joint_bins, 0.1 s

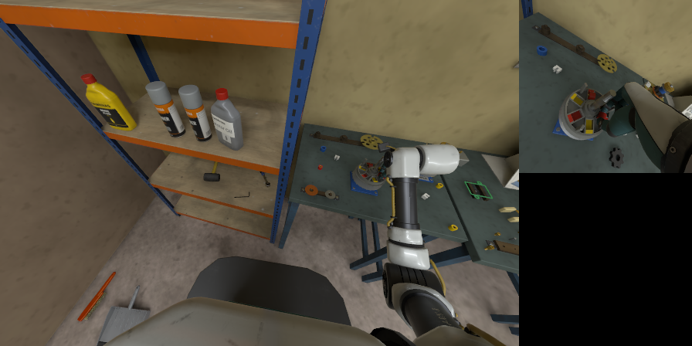R joints 24 24 101 14 -87 22, 538 -380 90, 3 5 -100, 94 -33 1, 3, tips 16 33 124, 16 57 125, 7 45 63, -10 42 56, -22 42 51. Torso joints 360. Base. Head 9 51. Camera 80 7 604, 60 10 -79, 15 -99 -1

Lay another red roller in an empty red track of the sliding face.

131 134 122 150 132 105 0 128 128 128 128 128 128 128 128 128 128 128 128 128 128 128 128 128 128 128 128 128
